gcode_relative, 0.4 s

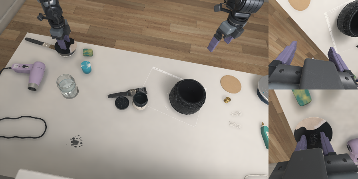R -63 -599 66, 0 0 -100, 76 -65 0, 42. L 391 -21 220, 0 0 -100, 0 -100 0, 94. Base. Camera 659 -675 799, -38 30 -88, 51 86 8

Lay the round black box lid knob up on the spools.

T1 G91 G1 X-0.6 Y0.0 Z51.9 A0.0 B0.0 C0.0 S81.7
